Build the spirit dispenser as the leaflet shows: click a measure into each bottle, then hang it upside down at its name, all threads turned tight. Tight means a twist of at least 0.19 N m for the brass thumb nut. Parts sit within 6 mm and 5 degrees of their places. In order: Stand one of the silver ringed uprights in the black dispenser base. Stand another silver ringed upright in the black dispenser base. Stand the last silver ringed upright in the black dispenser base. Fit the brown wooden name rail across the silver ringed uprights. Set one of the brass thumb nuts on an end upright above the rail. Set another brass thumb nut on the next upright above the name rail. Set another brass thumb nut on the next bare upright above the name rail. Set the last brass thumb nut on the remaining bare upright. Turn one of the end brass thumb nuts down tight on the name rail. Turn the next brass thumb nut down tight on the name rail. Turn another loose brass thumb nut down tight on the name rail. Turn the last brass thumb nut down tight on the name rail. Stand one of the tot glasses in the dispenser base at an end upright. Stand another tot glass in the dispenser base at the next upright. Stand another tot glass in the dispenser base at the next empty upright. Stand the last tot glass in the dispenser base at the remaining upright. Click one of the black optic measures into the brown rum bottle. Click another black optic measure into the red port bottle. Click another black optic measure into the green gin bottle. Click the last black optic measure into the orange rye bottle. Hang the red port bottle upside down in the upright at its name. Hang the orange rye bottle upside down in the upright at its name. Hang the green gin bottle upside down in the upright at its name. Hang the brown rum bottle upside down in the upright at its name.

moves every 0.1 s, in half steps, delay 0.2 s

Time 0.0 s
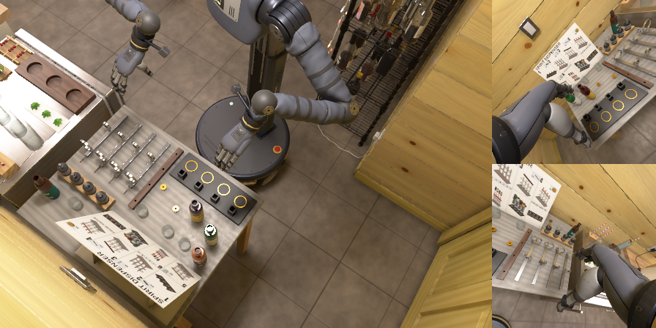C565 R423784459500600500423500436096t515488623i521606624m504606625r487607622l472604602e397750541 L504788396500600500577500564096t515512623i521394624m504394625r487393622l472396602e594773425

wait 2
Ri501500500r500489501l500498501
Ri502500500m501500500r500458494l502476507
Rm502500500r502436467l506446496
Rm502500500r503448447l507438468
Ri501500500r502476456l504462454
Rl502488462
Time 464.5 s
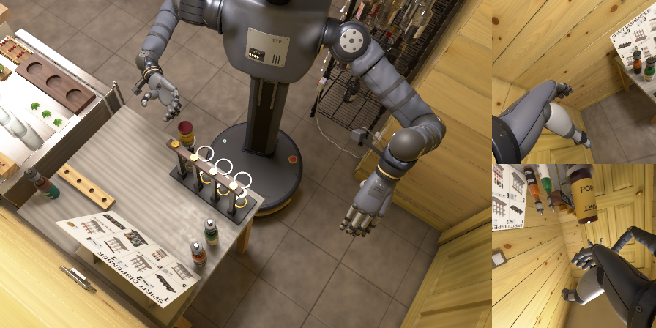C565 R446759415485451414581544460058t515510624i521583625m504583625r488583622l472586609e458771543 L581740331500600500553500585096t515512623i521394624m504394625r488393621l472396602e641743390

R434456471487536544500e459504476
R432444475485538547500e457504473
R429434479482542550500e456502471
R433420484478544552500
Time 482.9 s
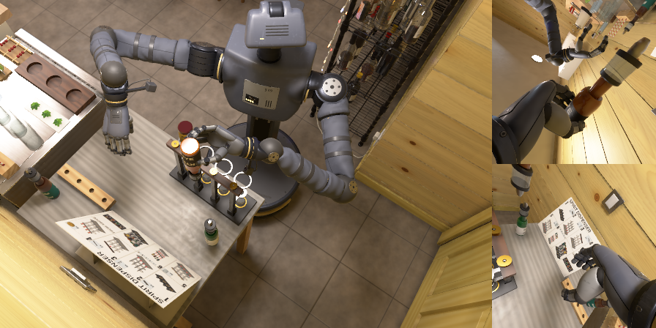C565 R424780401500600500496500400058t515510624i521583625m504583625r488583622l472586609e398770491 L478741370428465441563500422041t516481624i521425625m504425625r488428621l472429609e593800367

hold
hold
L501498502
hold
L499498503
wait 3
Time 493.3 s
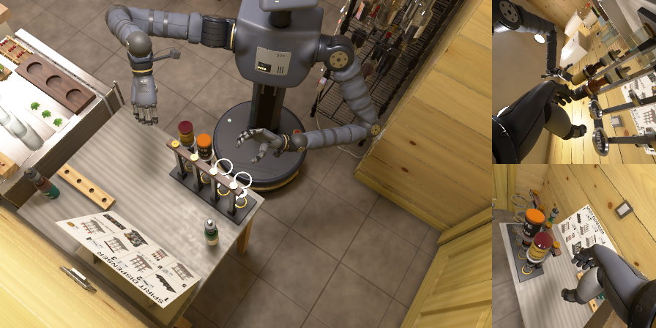C565 R442780428500600500505500400058t515510624i521583625m504583625r488583622l472586609e407770515 L519814405439475425567534434059t515490625i521417626m504417626r488416622l472414609e640840448

L547562432546506535500
L534556431547510536500
L523550431548514538500
L513544435548518538500
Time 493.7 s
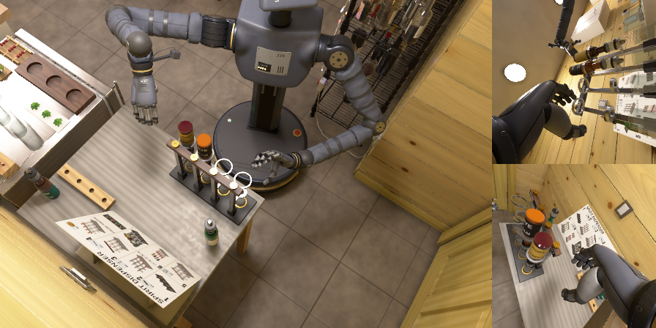C565 R442780428500600500505500400058t515510624i521583625m504583625r488583622l472586609e407769515 L531828391440487421552569450059t515490625i521417626m504417626r488416622l472414609e644838450

L505538437548520538500
L496532441547522536500
L490526443548522534500
L484520446549524533500
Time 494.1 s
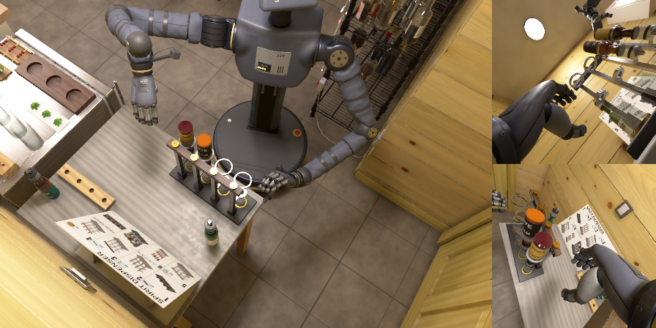C565 R442780428500600500505500400058t515510624i521583625m504583625r488583622l472586609e407769515 L533838377431496428521594475059t515490625i521417626m504417626r488416622l472414609e637839445

L479516449549526533500
L476514451552526529500
L474510452554526525500e469488470
L471506454554526522500e473484469
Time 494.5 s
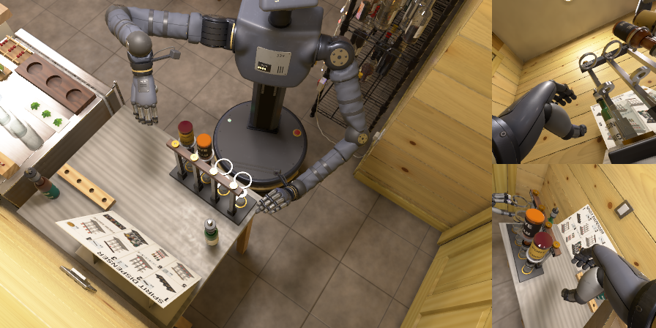C565 R442780428500600500505500400058t515510624i521583625m504583625r488583622l472586609e407769515 L528843365418501442494599510059t515490625i521417626m504417626r488416622l472414609e627840439

L469504456555524519500e477482472
L467502459557524516500
L467500459558522513500
L465498460559520507500
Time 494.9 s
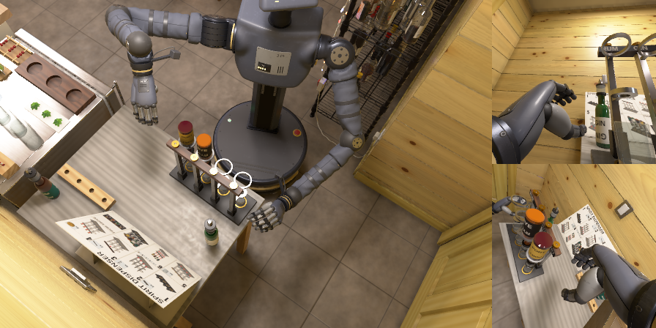C565 R442780428500600500505500400058t515510624i521583625m504583625r488583622l472586609e407770515 L521844356408507462485584552059t515490625i521417626m504417626r488416622l472414609e620837432

L463496464560520505500
L463496469560518502500
L466496472563514498500
L468496475561510495500
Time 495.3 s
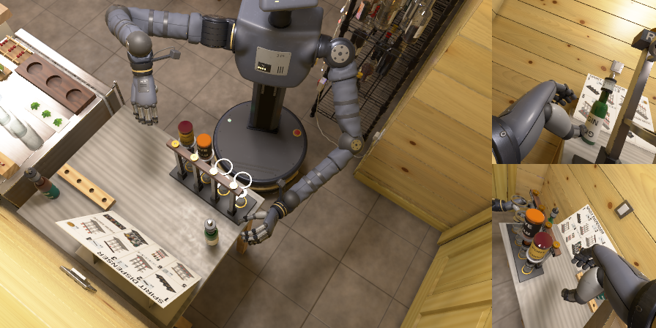C565 R442780428500600500505500400058t515510624i521583625m504583625r488583622l472586609e407770515 L513844348403514482492551586059t515490625i521417626m504417626r488416622l472414609e616831425

L469496482557508492500
L477498491542506492500e470526512
L488502496527504494500e471536521
L498506497514500496500e481520512
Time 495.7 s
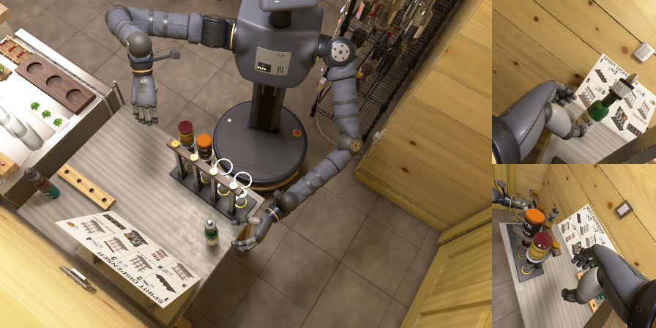C565 R442780428500600500505500400058t515510624i521583625m504583625r488583622l472586609e407770515 L506843344402522498500509600059t515490625i521417626m504417626r488416622l472414609e613825421

hold
hold
hold
hold
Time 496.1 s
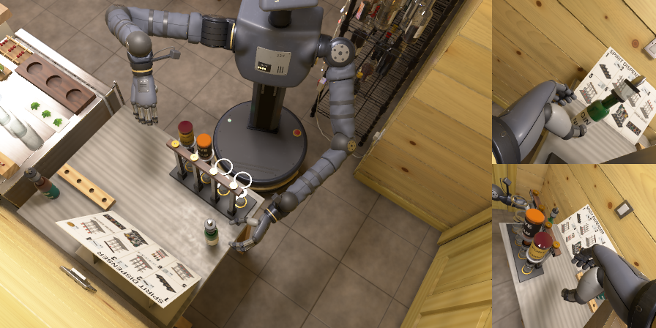C565 R442780428500600500505500400058t515510624i521583625m504583625r488583622l472586609e407769515 L505844344403524501501500600059t515490625i521417626m504417626r488416622l472414609e609830423

hold
L488504500
L474508500
L458512501
L443514500
L442514502
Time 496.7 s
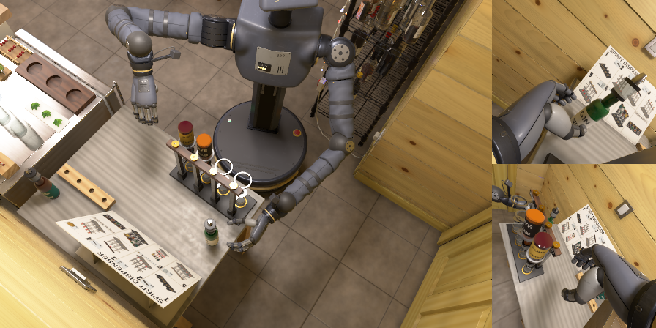C565 R442780428500600500505500400058t515510624i521583625m504583625r488583622l472586609e407769515 L502845344403524501501500600059t515490625i521417626m504417626r488416622l472414609e606830423

L451512501
L468508499
L482504497
hold
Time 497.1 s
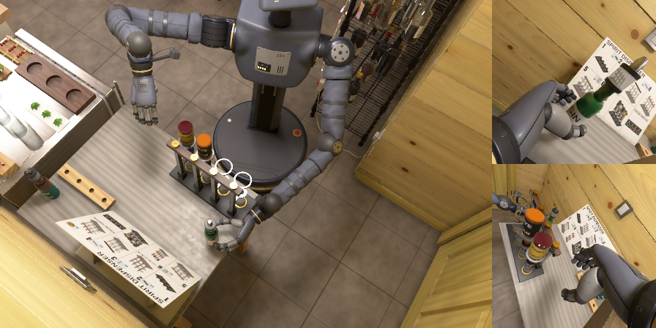C565 R442780428500600500505500400058t515510624i521583625m504583625r488583622l472586609e407769515 L490848344403524501501500600059t515490625i521417626m504417626r488416622l472414609e595829422

L498502501
hold
L500500500
hold
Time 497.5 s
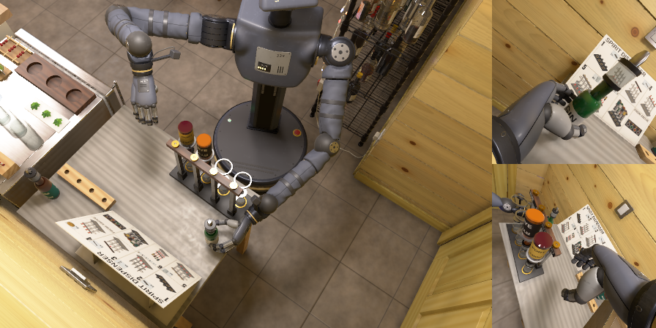C565 R442780428500600500505500400058t515510624i521583625m504583625r488583622l472586609e407769515 L488849344403524501501500600059t515490625i521417626m504417626r488416622l472414609e593828422

hold
Lt500496500i500504500m500504500r500504500l501504500
Lt500495500i500505500m500505500r500505500l501505500
Lm500505500r500505500
Lt500496500i500505500m500506500r500505500l500504500
Lt500496500i500505500m500506500r500505500l500504500
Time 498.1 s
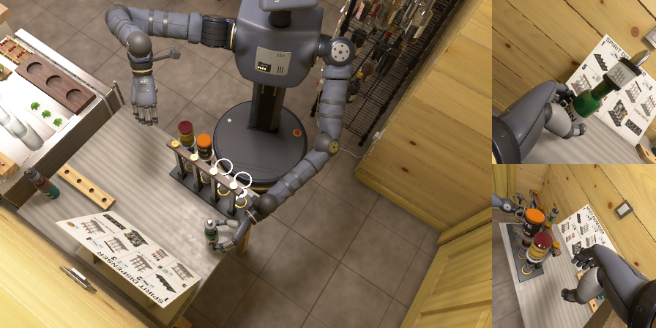C565 R442780428500600500505500400058t515510624i521583625m504583625r488583622l472586609e407769515 L488849344403524501501500600051t515487625i521420626m504421626r488420622l473418609e593828422

Lt500496500i500505500m500501500r500505500l500504500
Lt500500499i500501500m500501500r500506500l500506500
Lt501486498i500506499m500504499
Lt502472493i500513497m500508497r500503499
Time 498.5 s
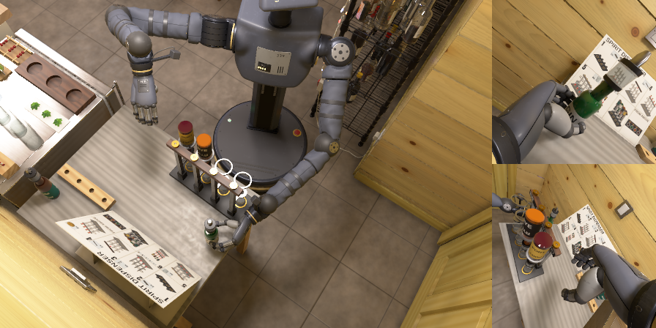C565 R442780428500600500505500400058t515510624i521583625m504583625r488583622l472586609e407769515 L488849344403524501501500600046t515485625i521424626m504424626r488426622l473423609e593828422

Lt503462488i499519495m500511496r500505499
Lt503463489m500510497
Lt502463488i499520495m500512497r500505499l500502500
hold
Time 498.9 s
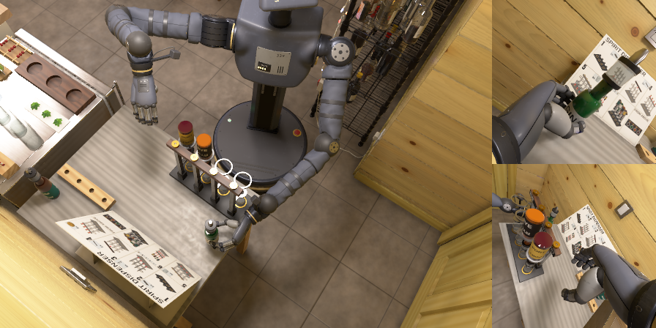C565 R442780428500600500505500400058t515510624i521583625m504583625r488583622l472586609e407769515 L488849344403524501501500600042t516482624i521425625m504425625r488427622l473427609e593828422

Lr500505499
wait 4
L502502499
hold
hold
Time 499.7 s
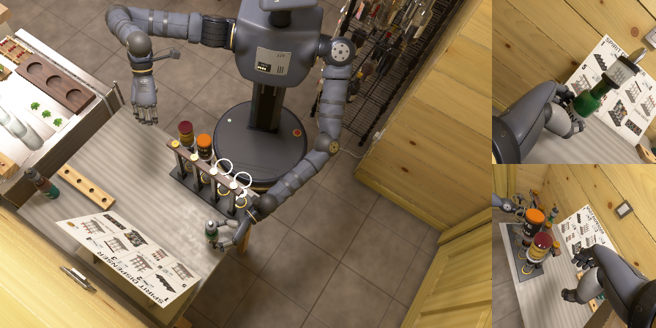C565 R442780428500600500505500400058t515510624i521583625m504583625r488583622l472586609e407769515 L488849344403524501501500600042t516482624i520425625m504425625r487427622l473429609e593828422

Lt500464488r501506499
hold
L499500498
L499492498e505490492
L501478497e511488491
L506450491499500498500e510496496
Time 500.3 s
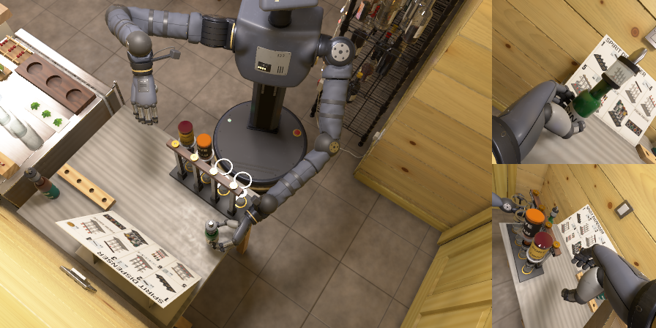C565 R442780428500600500505500400058t515510624i521583625m504583625r488583622l472586609e407769515 L488849344403524501501500600042t516482624i520425625m504425625r487427622l473429609e593828421

L513422487495500496500
L527404483489500490500
L536396482484500489500
L539392487476502489500
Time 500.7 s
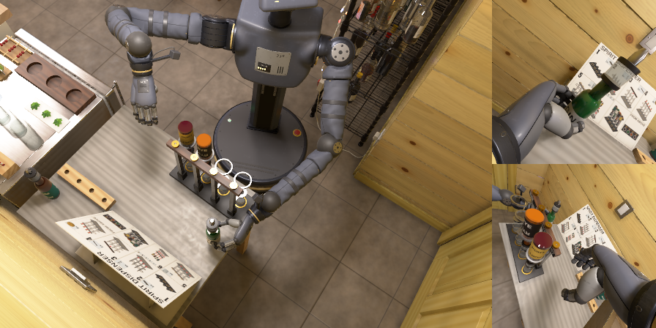C565 R442780428500600500505500400058t515510624i521583625m504583625r488583622l472586609e407769515 L490837341404527500501502600042t514482624i520425625m503425625r487427622l473429609e595826420

L539394499468504487500
L538394511459506488500e552468486
L537396521451508491500e556468488
L537402531445508492500e558472494
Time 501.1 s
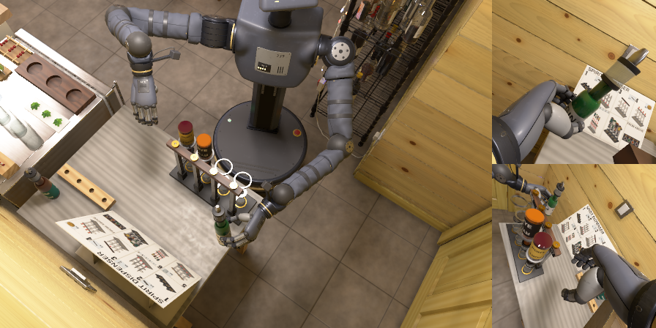C565 R442780428500600500505500400058t515510624i521583625m504583625r488583622l472586609e407769515 L499814339407537495504523597042t514482624i520425625m503425625r487427622l473429609e603821417

L535410540441510493500e557472497
L531420544438510492500e554474499
L526426545436510493500
L521436548437510495500
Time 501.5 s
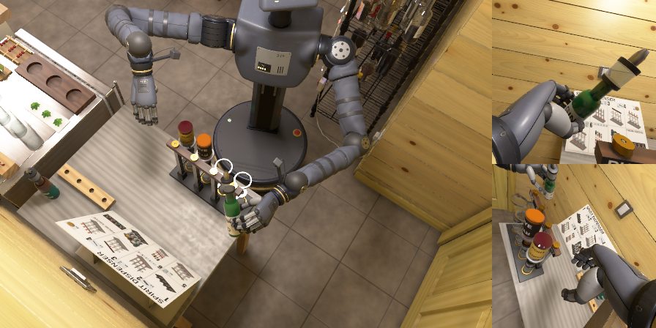C565 R442780428500600500505500400058t515510624i521583625m504583625r488583622l472586609e407769515 L507794346409539484512561578042t514482624i520425625m503425625r487427622l473429609e615815415

L518442548437508495500
L514452548436506493500
L511454547436504493500
L508460547438504492500
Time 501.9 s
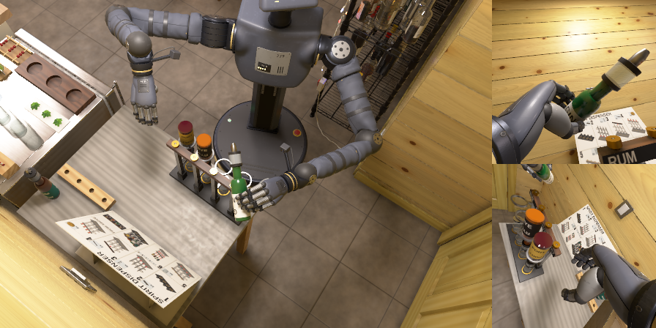C565 R442780428500600500505500400058t515510624i521583625m504583625r488583622l472586609e407770515 L511780356410533472520590539042t514482624i520426625m503425625r487427622l473429609e625810416

L507464548438502492500
L504468547437500490500
L502472544437498490500
L499474543439496489500
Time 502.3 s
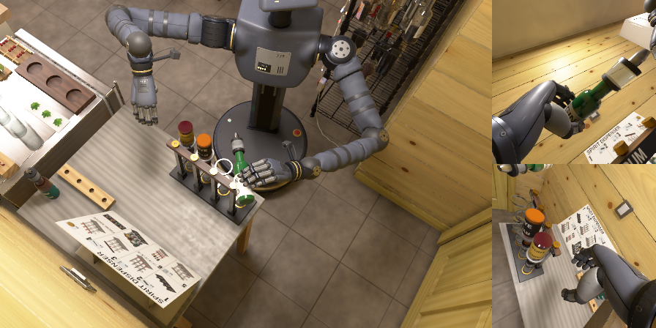C565 R442780428500600500505500400058t515510624i521583625m504583625r488583622l472586609e407770515 L513771366411522459527596492042t514482624i520426625m504426625r487427622l473429609e630807416

L496480543438494488500
L494482542439490487500
L491484541439488487500
L488488541440488484500
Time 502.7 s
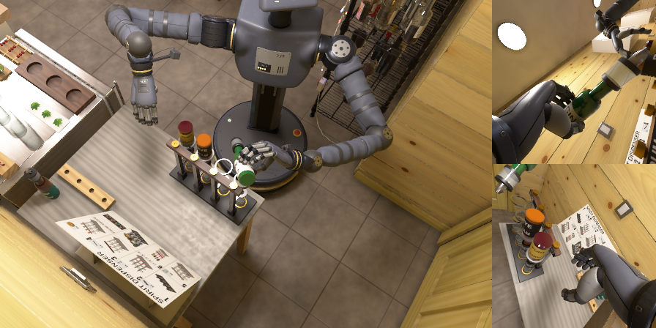C565 R442780428500600500505500400058t515510624i521583625m504583625r488583622l472586609e407770515 L513766375415507449537578450042t515482624i521426625m504426625r488427622l473429609e632804417

L484492539442486483500
L481494538442482483500
L474498538443480482500
L465504539448480481500
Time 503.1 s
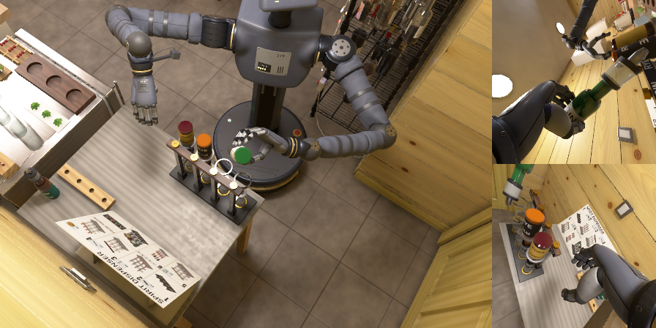C565 R442780428500600500505500400058t515510624i521583625m504583625r488583622l472586609e407770515 L510763383421491440552543426042t515482624i521426625m504426625r488427622l473429609e633799416

L457510537453480482500
L460510530466484488500
L469508522481490493500
L485506510492496495500
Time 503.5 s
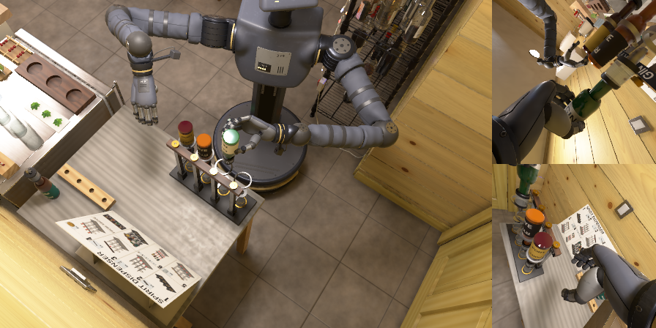C565 R442780428500600500505500400058t515510624i521583625m504583625r488583622l472586609e407770515 L502764391429477434567506426042t516482624i521425625m504426625r488427622l473429609e631791413

L497500502
hold
hold
hold
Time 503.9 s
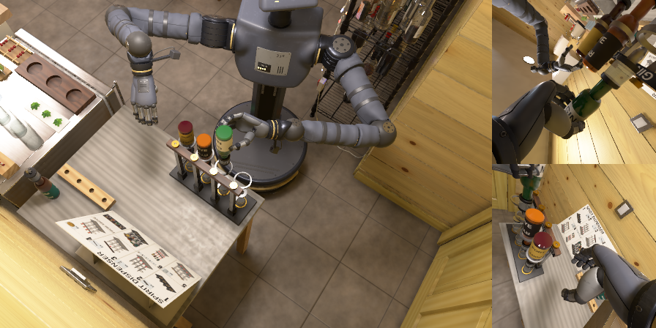C565 R442780428500600500505500400058t515510624i521583625m504583625r488583622l472586609e407770515 L499765393430475433569500428042t516482624i521425625m504426625r488427622l473429609e628788412

hold
hold
hold
L501496502
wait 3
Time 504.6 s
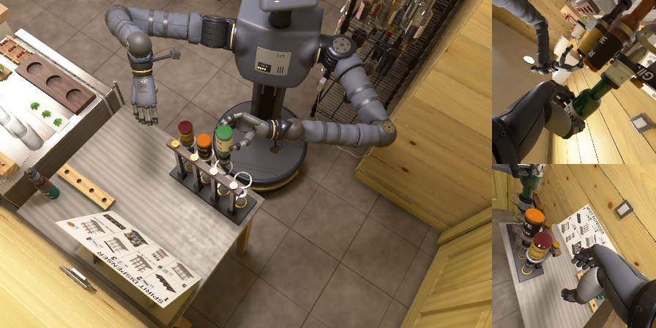C565 R442780428500600500505500400058t515510624i521583625m504583625r488583622l472586609e407770515 L499765393430475433569500428042t516482624i521425625m504426625r488427622l473429609e628787412

L500506500496500500500
L498518501494500502500
L498538501494500502500
L498556501
L500572500497500499500t499464488m501511497r500507498
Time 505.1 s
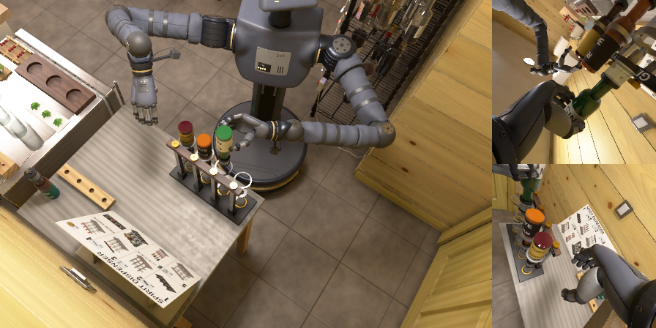C565 R442780428500600500505500400058t515510624i521583625m504583625r488583622l472586609e407770515 L499767393430473434569498428042t516482624i521425625m504426625r488427622l473429609e628790412

L500578500
L500576500
L500564500
L499542503
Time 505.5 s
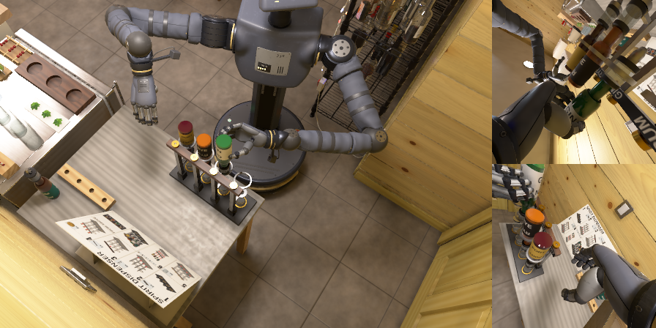C565 R442780428500600500505500400058t515510624i521583625m504583625r488583622l472586609e407770515 L498782393430472435569497428042t516482624i521426625m504426625r487428622l473429609e627806415

L499524503
L500508500
hold
hold
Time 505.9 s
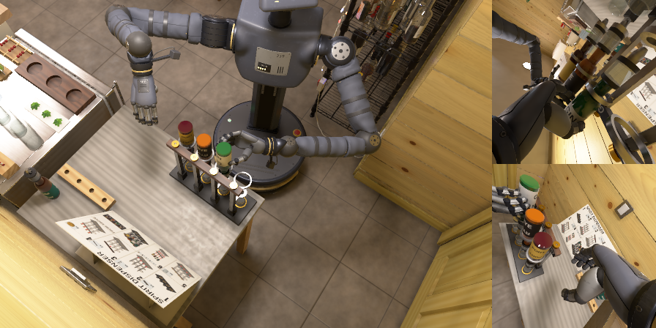C565 R442780428500600500505500400058t515510624i521583625m504583625r488583622l472586609e407770515 L498793393430471435569497428042t516482624i521426625m504426625r487428622l473429609e626817420

hold
hold
L500502500
L502506499
L502510499
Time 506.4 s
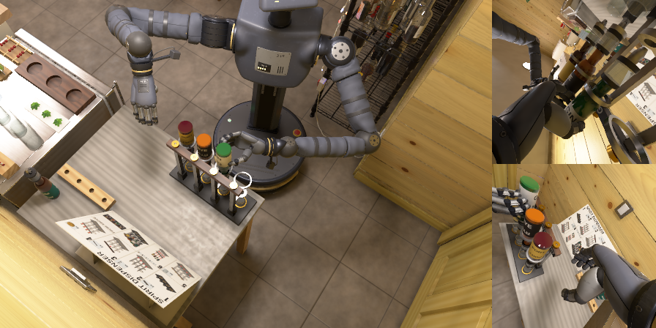C565 R442780428500600500505500400058t515510624i521583625m504583625r488583622l472586609e407770515 L498793393430471435569497428042t516482624i521426625m504426625r487428622l473429609e626817420

L501516502
L500522500
L500524500
L500520500
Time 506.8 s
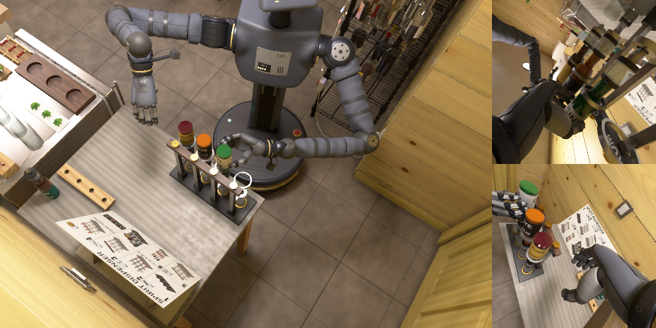C565 R442780428500600500505500400058t515510624i521583625m504583625r488583622l472586609e407770515 L499797393430472435569497428042t516482624i521426625m504426625r487428622l473429609e626819421

L500516500
hold
hold
L501498502
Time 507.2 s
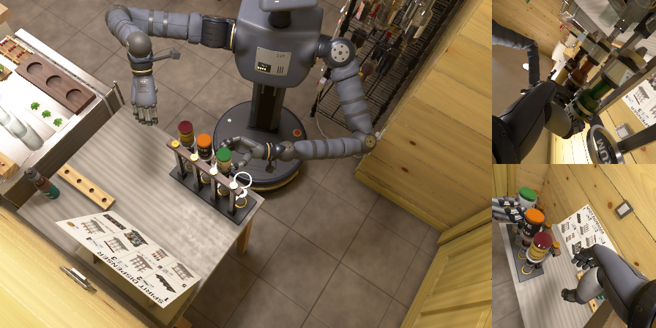C565 R442780428500600500505500400058t515510624i521583625m504583625r488583622l472586609e407770515 L498801393430472435569497428042t516482624i521426625m504426625r487428622l473429609e626824424

Lt498464488r501506498
hold
L500498500
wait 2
Lt498472493i500515497m500508498r501504499
Lt499490498i500505499m500503499r500501500
Lt500501500i500499500m500499500r500499500l500499500
Lt500502500i500498500m500498500r500498500l500497500
Lt499503500i500497500m500497500r500497500l500496500
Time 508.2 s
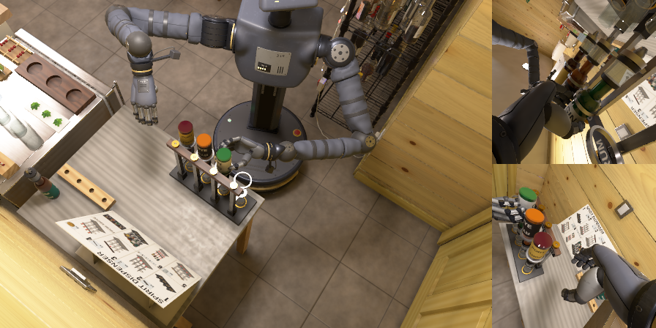C565 R442780428500600500505500400058t515510624i521583625m504583625r488583622l472586609e407770515 L498801393430472435569497428043t516482624i521425625m504425625r488427621l473429609e626824424

Lt499503500i500496500m500496500r500495500l500495500
Lt499508500i500492500m500492500r500491500l500488500
L500502500t500505500i500495500m500495500
Lt500503500
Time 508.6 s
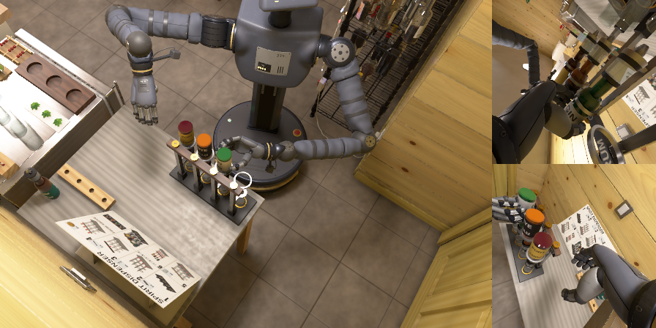C565 R442780428500600500505500400058t515510624i521583625m504583625r488583622l472586609e407770515 L498801393430471435569497428049t516486624i521422625m504422625r488424621l473425609e626824424

hold
Lt500499500
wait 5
R491504501498510501500 L510500508
R478510500498520501500 L522500519
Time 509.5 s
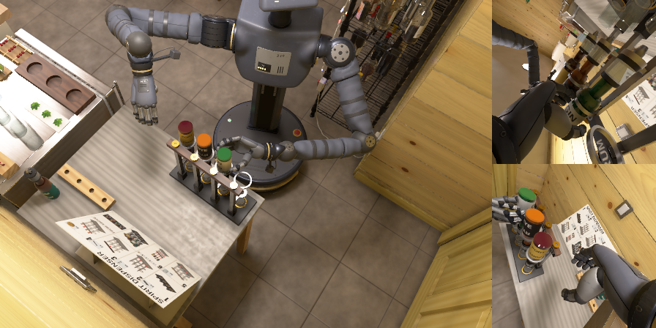C565 R442780428500600500505500400058t515510624i521583625m504583625r488583622l472586609e407770515 L498801393430471435569497428058t515490624i521417625m504417625r488417621l473415609e626824424

R461520501494536502500 L538500533
R446528501490548504500 L550502542501500502500
R436532500487554506500 L565512535
R432532498483558506500 L576526518
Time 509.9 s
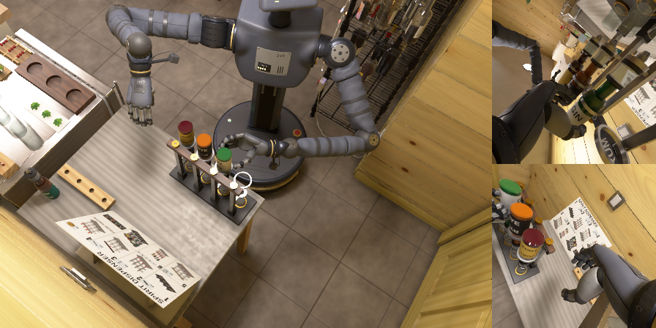C565 R437782428499600498489497401058t515510624i521583625m504583625r488583622l472586609e407772517 L503801397430472434569497428058t515490624i521417625m504417625r488417621l473415609e631824426

R435532494478556507500 L584542494500502504500
R435532491474554507500 L588552477
R435532487468552506500 L588560467502500503500
R435530484465550505500 L586562464
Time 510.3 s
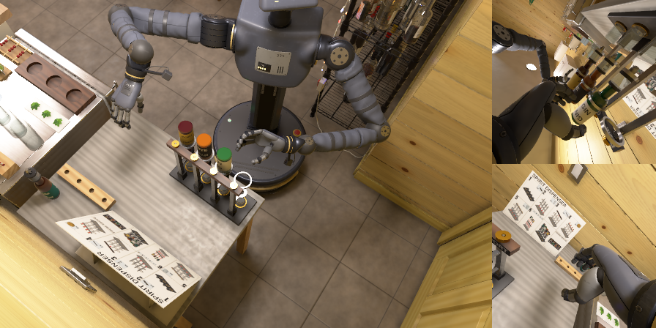C565 R422789427492599486449484415058t515510624i521583625m504583625r488583622l472586609e407777522 L519807401430471435569498427058t515490624i521417625m504417625r488417621l473414609e644830440

R438530480460546504500 L585564465502500503500
R441530474456544502500 L585564465
R441530471454542498500 L587562466
R442530465453538497500 L588562467
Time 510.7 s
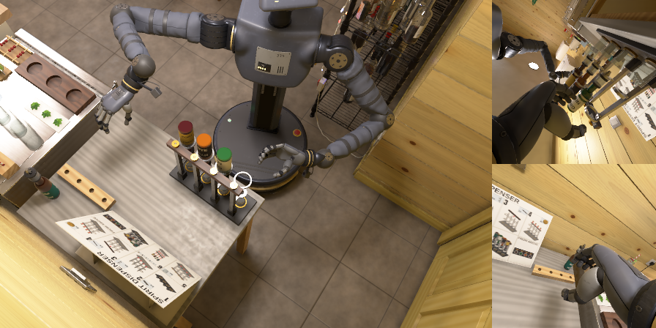C565 R407796422480592466423463447058t515510624i521583625m504583625r488583622l472586609e408780526 L538820394430471435568501427058t515490624i521417625m504417625r488417621l473414609e652834455

R439534460452536492500 L588564470497498499500
R435538458452536488500 L589562469
R432546460453534482500 L588562467498498497500
R428552465457532480500e499494453 L588562467
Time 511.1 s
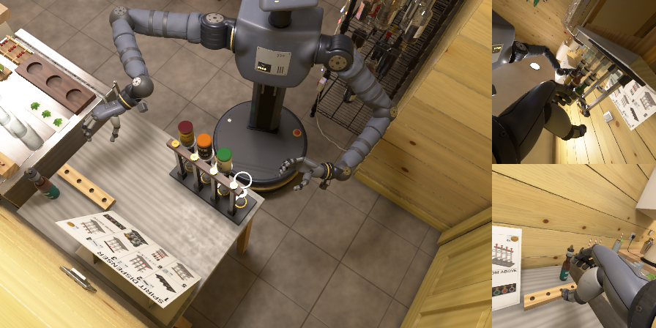C565 R393803414469577444412455487058t515510624i521583625m504583625r488583622l472586609e407780522 L558834388430470435568500427058t515490624i521417625m504417625r488417621l473414609e656834462

R423558473463530479500e502494454 L587558469499498498500
R423564480467526478500e499500458 L579554468499498498500
R424566489473522479500 L559540474
R427566497477518482500 L539526483501500497500
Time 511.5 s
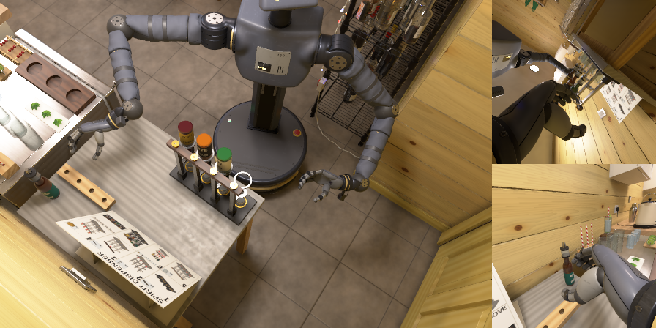C565 R377814406463561430407470522058t515510624i521583625m504583625r488583622l472586609e406779512 L578847381430470435569498427058t515490624i521417625m504417625r488417621l473414609e657833463

R441556504481512486500 L518514491
R458542505487508491500
R465534505490508495500
R466532503490506495500e504528495
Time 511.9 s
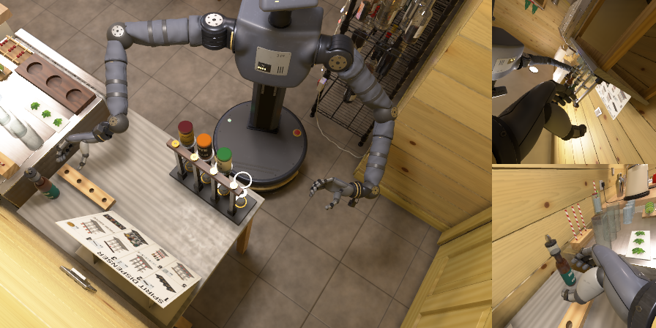C565 R362828404461553424408488538058t515510624i521583625m504583625r488583622l472586609e407781506 L587853377430472435569497427058t515490624i521417625m504417625r488417621l473414609e656833461

R471530502490504495500e503550505
R473528506490504499500e505558511
R475524506490504499500e506556510
R477524505490502499500e508556509
